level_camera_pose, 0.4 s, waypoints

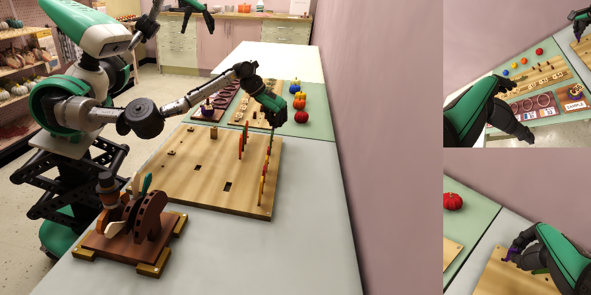R 188 428 878, 9 98 16, 96 -4 -29, 1, tips 15 40 124, 23 57 125, 7 55 126, -10 40 62, -21 39 56. L -98 190 1247, 0 100 0, -100 0 -1, 96, tips 15 12 123, 21 -106 124, 4 -106 125, -13 -107 122, -28 -104 102. Base. Camera 502, 1 52 86, 100 -2 0
R547607469509598516596496471001t500500500i500500500m500500500r500500500l500500500 L476548562500600500400500499096t500500500i500500500m500500500r500500500l500500500 B500500500

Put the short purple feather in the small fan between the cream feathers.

R536598452510597521596496471000t502518493i499492497m499491496r500500497l500500497 L475547561
